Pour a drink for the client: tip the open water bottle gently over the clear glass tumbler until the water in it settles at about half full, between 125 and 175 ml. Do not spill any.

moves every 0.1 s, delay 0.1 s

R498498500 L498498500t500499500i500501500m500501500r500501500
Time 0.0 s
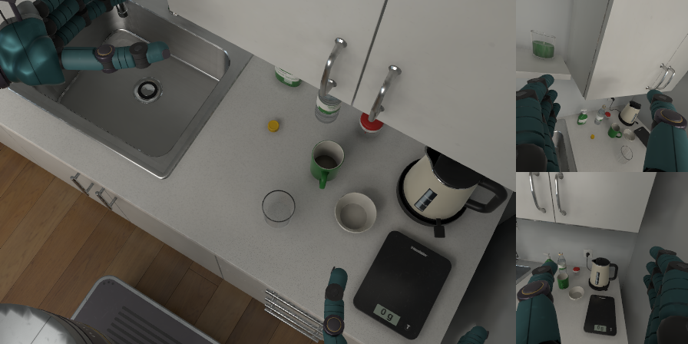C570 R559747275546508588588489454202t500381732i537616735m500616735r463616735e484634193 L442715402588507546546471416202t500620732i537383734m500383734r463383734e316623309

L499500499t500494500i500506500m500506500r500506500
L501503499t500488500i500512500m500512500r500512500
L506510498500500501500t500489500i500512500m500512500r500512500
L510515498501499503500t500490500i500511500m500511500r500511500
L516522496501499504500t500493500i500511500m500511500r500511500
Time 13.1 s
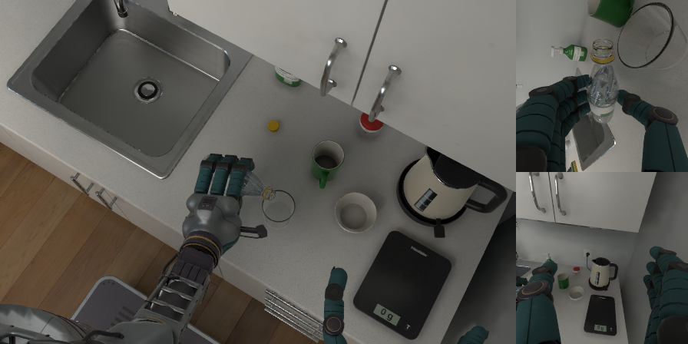C570 R559747275546508588588489454202t500381732i537616735m500616735r463616735e483634194 L486828364523552582505584446054t500544731i537467734m500462734r463462735e445685243

L498491500506500508500e502501505
L498493501504500506500e502500507
L498493501503500505500e502499510
L499494499502500504500e501499507
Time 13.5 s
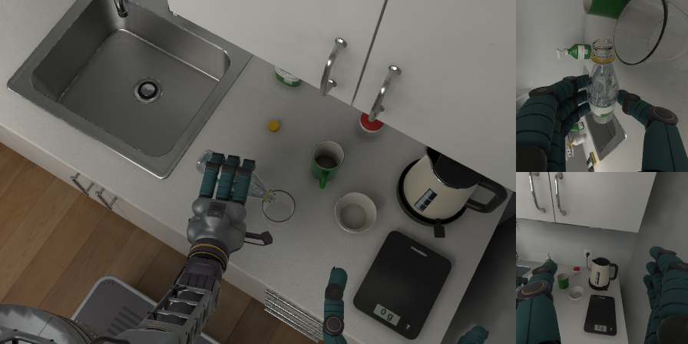C570 R559747275546508588588489454202t500381732i537616735m500616735r463616735e483634193 L485826364517547587493588454054t500544731i537467734m500462734r463462735e446686243

L499494499503500503500e501501503
L498495499502500503500e501502501
L498495500502500502500
L499495500502500502500
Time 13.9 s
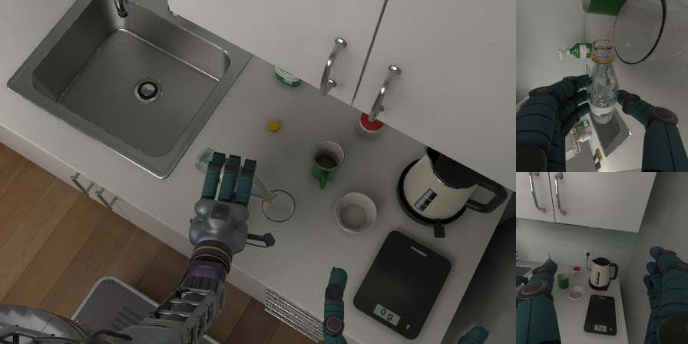C570 R559747275546508588588489454202t500381732i537616735m500616735r463616735e483634193 L485825364514545588489589456054t500544731i537467734m500462734r463462735e446685245

L499496500502500502500
L499496499501500502500
L498495499501500501500
L499496499501500501500
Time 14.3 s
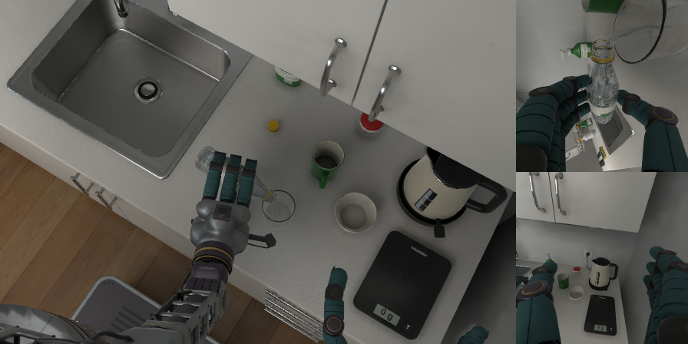C570 R559747275546508588588489454202t500381732i537616735m500616735r463616735e483634193 L485824364513543589486590458054t500544731i537467734m500462734r463462735e446686245

L499497499
L499497500
L498496500501500501500
hold
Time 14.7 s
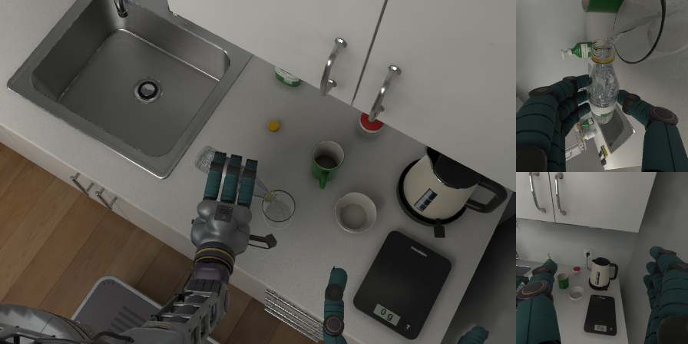C570 R559747275546508588588489454202t500381732i537616735m500616735r463616735e483634193 L485823364513543589485590459054t500544731i537467734m500462734r463462735e446686245

hold
hold
L499497499501500501500
hold
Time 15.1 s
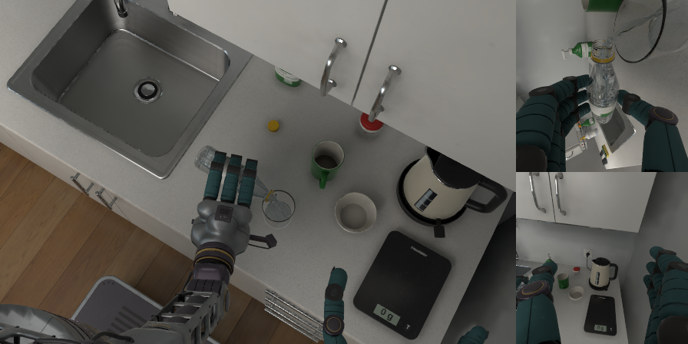C570 R559747275546508588588489454202t500381732i537616735m500616735r463616735e483634193 L485823364512542590485590460054t500544731i537467734m500462734r463462735e446686244

hold
L498497500
L498496500500500501500
hold
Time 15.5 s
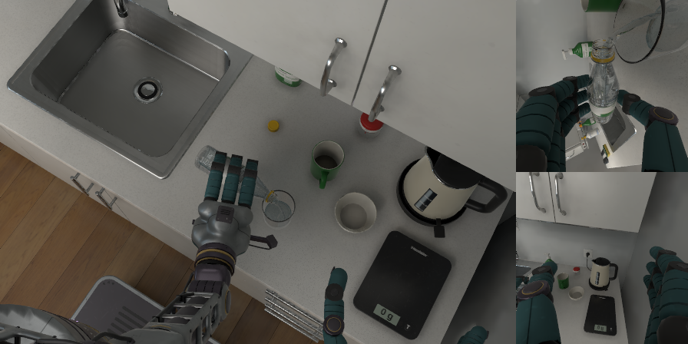C570 R559747275546508588588489454202t500381732i537616735m500616735r463616735e483634193 L485823364512542590484590460054t500544731i537467734m500462734r463462735e446686244

L499497499501500501500
L498497499
hold
hold
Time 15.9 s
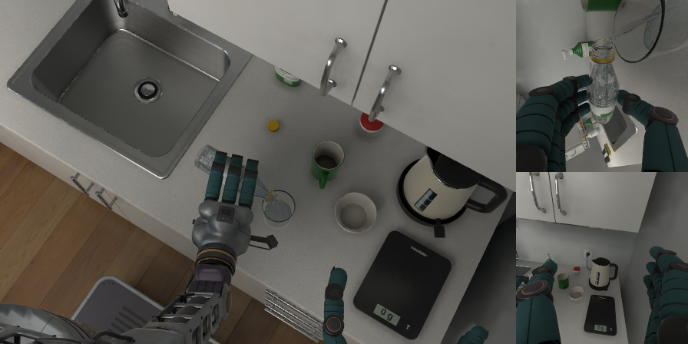C570 R559747275546508588588489454202t500381732i537616735m500616735r463616735e483634193 L485822364511542590482590461054t500544731i537467734m500462734r463462735e446686245

L499497500501500501500
hold
L499497499
hold
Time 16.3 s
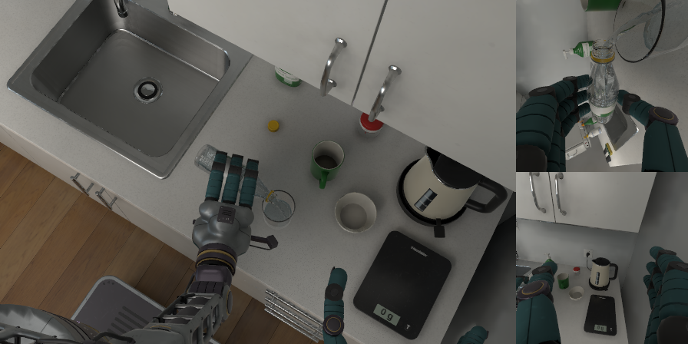C570 R559747275546508588588489454202t500381732i537616735m500616735r463616735e483634193 L485822364511541591482590462054t500544731i537467734m500462734r463462735e446686244

L498496499500501501500
hold
L498497500501500501500
hold
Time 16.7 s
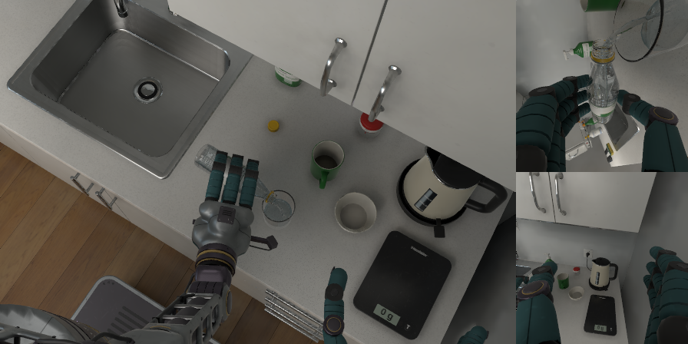C570 R559747275546508588588489454202t500381732i537616735m500616735r463616735e483634193 L485821364511541591480590462054t500544731i537467734m500462734r463462735e446686244

L499497499
hold
L499497499
hold
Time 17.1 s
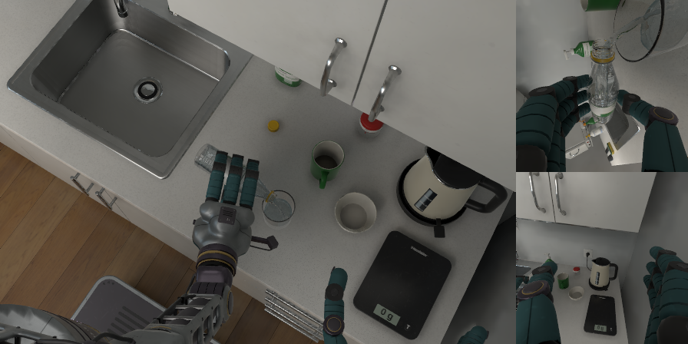C570 R559747275546508588588489454202t500381732i537616735m500616735r463616735e483634193 L485821364510540591480591462054t500544731i537467734m500462734r463462735e446686244

hold
L499497500500500501500
L499497500501500501500
hold
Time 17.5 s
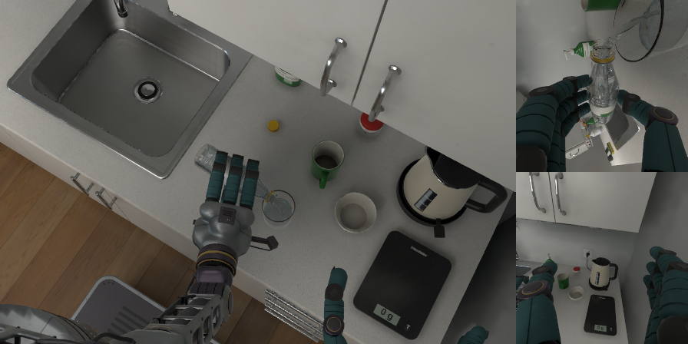C570 R559747275546508588588489454202t500381732i537616735m500616735r463616735e483634193 L485821364510540591480590462054t500544731i537467734m500462734r463462735e446686244

L498498499
hold
L498496499500500501500
hold
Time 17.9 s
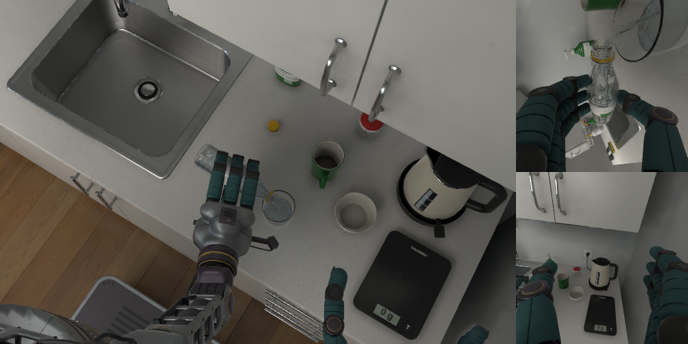C570 R559747275546508588588489454202t500381732i537616735m500616735r463616735e483634193 L485821364510540591479591463054t500544731i537467734m500462734r463462735e446687244

hold
L498499500500500499500
L498501500499500497500
L497504500496500494500
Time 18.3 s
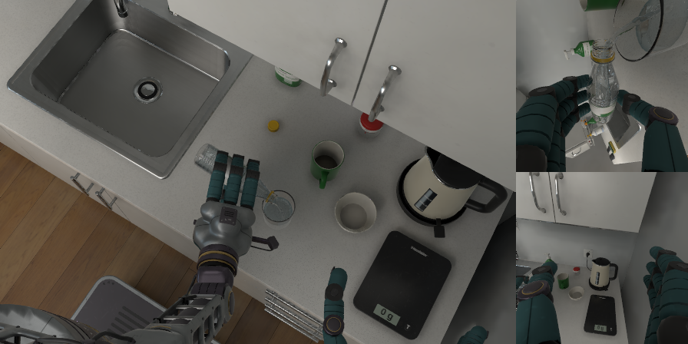C570 R559747275546508588588489454202t500381732i537616735m500616735r463616735e483634193 L485821364510540591479590463054t500544731i537467734m500462734r463462735e446686245

L498507500494500491500
L497509500492500488500
L498511500491500485500e500498503
L498509499490500484500e499494508
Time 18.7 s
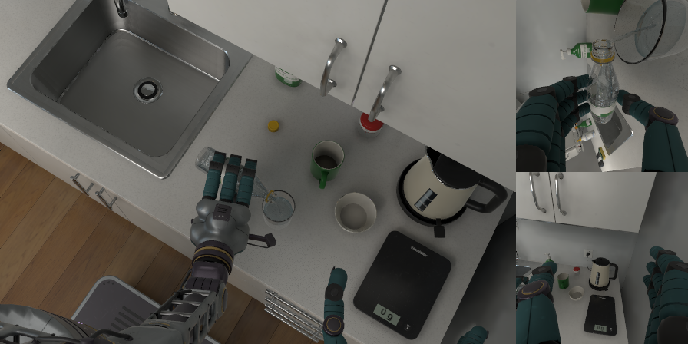C570 R559747275546508588588489455202t500381732i537616735m500616735r463616735e483634193 L485824364515545588490589456054t500544731i537467734m500462734r463462735e446685245

L499506498489500484500e498489517
L500498498489500484500
L500490498489500484500
L498482500489500485500
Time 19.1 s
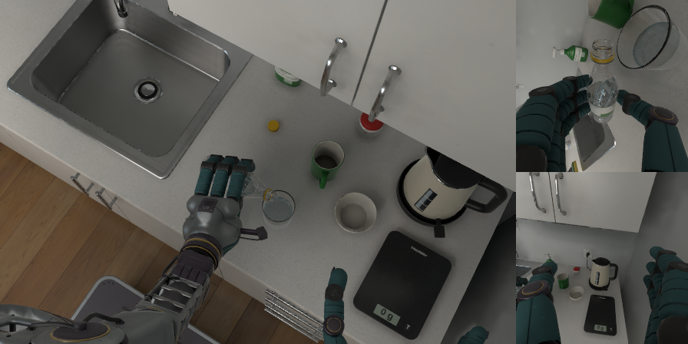C570 R559747275546508588588489455202t500381732i537616735m500616735r463616735e483634193 L486828363526552581510582444054t500544731i537467734m500462734r463462735e445680251

L496479502489500485500
L496477505489500484500
L498479507489500484500
L503481511489500484500
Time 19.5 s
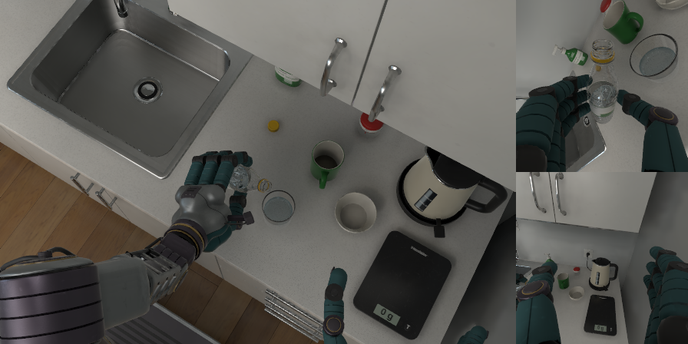C570 R559747275546508588588489455202t500381732i537616735m500616735r463616735e483634193 L486821363538556573527569433054t500544731i537467734m500462734r463462735e438665271

L510485516489500484500
L517489521489500483500e482493562
L523492526490500483500
L528495528490500483500
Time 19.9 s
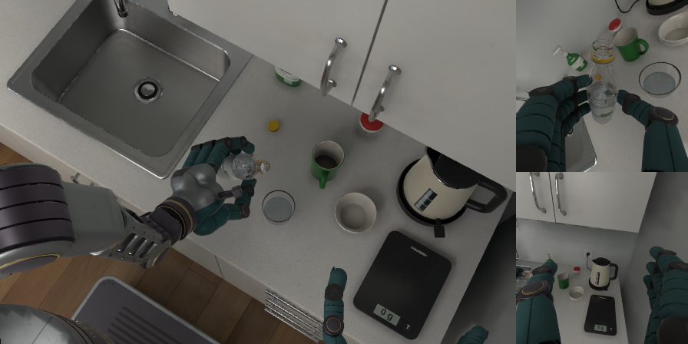C570 R559747275546508588588489455202t500381732i537616735m500616735r463616735e484634193 L490816369550557565541551424054t500544731i537467734m500462734r463462735e429658294

L531496531490500483500
L534495534490500483500
L536495537490500484500e485518555
L538496539491500486500e488521548
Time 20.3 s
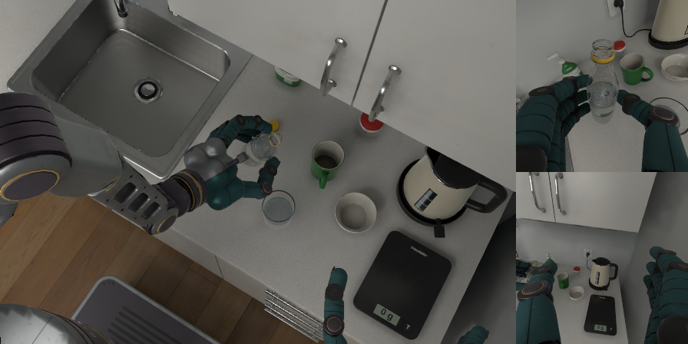C570 R559747275546508588588489455202t500381732i537616735m500616735r463616735e483634193 L501816379560553560551532420054t500544731i537467734m500462734r463462735e423662317

L539496538493500488500e491524541
L539496538495500490500e495526535
L539497537495500491500e498527530
L540497537496500492500e501528526
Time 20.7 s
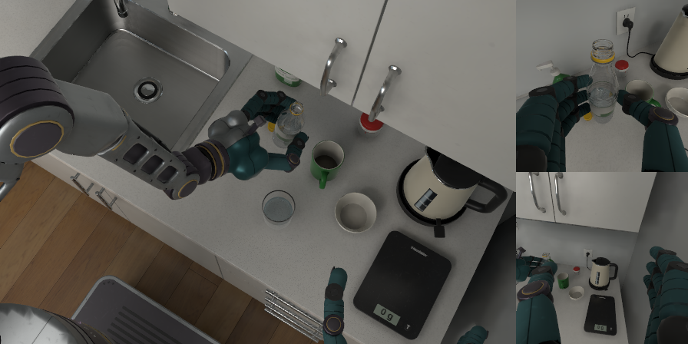C570 R559747275546508588588489454202t500381732i537616735m500616735r463616735e483634193 L517816394568548555556513418054t500544731i537467734m500462734r463462735e420670333

L539499537497499494500e503530522
L536502535498499495500e506533519
L532508531498499495500e508536517
L523515523e510537515
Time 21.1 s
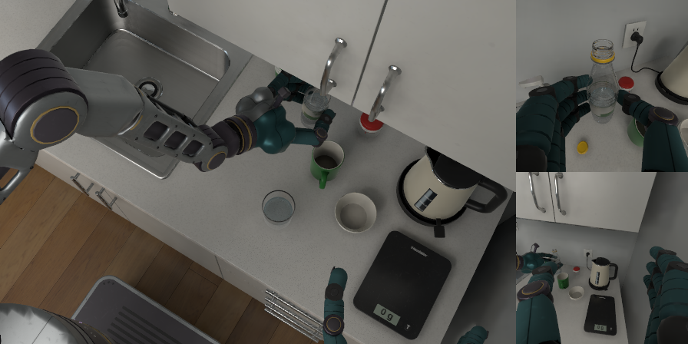C570 R559747275547508588588489454202t500381732i537616735m500616735r463616735e483634194 L533817410572545554559503419054t500544731i537467734m500462734r463462735e421681341

L514520515e510535511
L506517508e509528507
L502513503e506521505
L500507501e505515503
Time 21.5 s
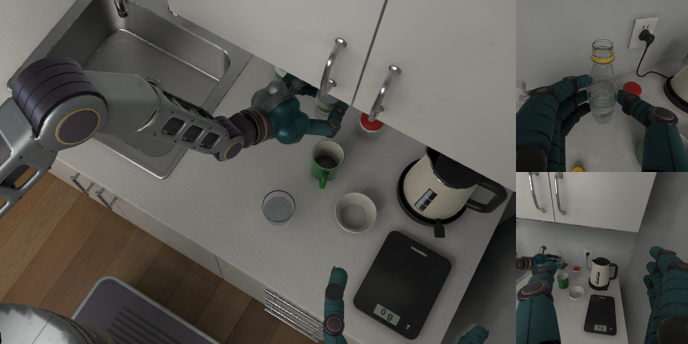C570 R559747275547508588588489454202t500381732i537616735m500616735r463616735e483634193 L543824418573544553559500419054t500544731i537467734m500462734r463462735e424693345

L499505500e504512502
L498502500e503508501
Le502506501
hold
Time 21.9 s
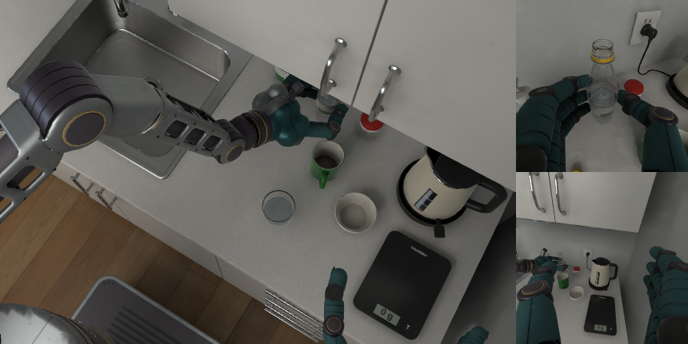C570 R559747275546508588588489454202t500381732i537616735m500616735r463616735e483634193 L543829419573543553559500419054t500544731i537467734m500462734r463462735e425697346

hold
hold
hold
hold
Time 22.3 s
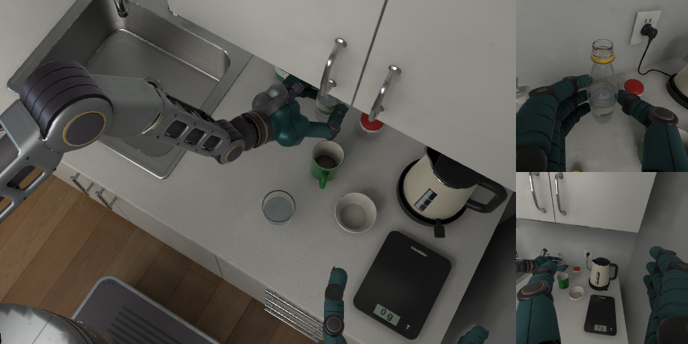C570 R559747275546508588588489454202t500381732i537616735m500616735r463616735e483634193 L543829419573543553559500419054t500544731i537467734m500462734r463462735e425697346

L499497500
L499497500500500499500
hold
hold
